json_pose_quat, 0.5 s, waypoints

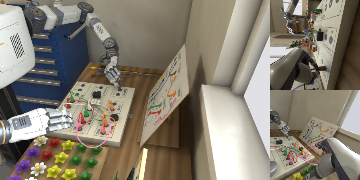R 463 -207 187, 4 56 -82, 67 60 44, 96, tips 15 -12 123, 21 106 124, 4 106 125, -13 107 122, -28 104 102. L 498 237 66, 69 -24 -68, 17 97 -17, 0, tips 14 -37 123, 16 -59 125, 7 -44 67, -10 -42 61, -21 -40 55. Base. Camera 850 -546 661, -26 76 -60, 94 34 2
{"right": {"position": [0.463, -0.207, 0.187], "rotation": [0.087, -0.348, -0.889, -0.283], "gripper": 0.096, "thumb": [0.015, -0.012, 0.123], "index": [0.021, 0.106, 0.124], "middle": [0.004, 0.106, 0.125], "ring": [-0.013, 0.107, 0.122], "little": [-0.028, 0.104, 0.102]}, "left": {"position": [0.498, 0.237, 0.066], "rotation": [0.385, 0.046, 0.915, -0.112], "gripper": 0.000, "thumb": [0.014, -0.037, 0.123], "index": [0.016, -0.059, 0.125], "middle": [0.007, -0.044, 0.067], "ring": [-0.010, -0.042, 0.061], "little": [-0.021, -0.040, 0.055]}, "base": [0.000, 0.000, 0.000]}

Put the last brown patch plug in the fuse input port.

{"left": {"position": [0.469, 0.258, 0.121], "rotation": [0.240, 0.043, 0.965, -0.098], "gripper": 0.014, "thumb": [0.015, -0.026, 0.125], "index": [0.014, -0.068, 0.126], "middle": [0.007, -0.044, 0.072], "ring": [-0.010, -0.041, 0.065], "little": [-0.021, -0.039, 0.060]}}
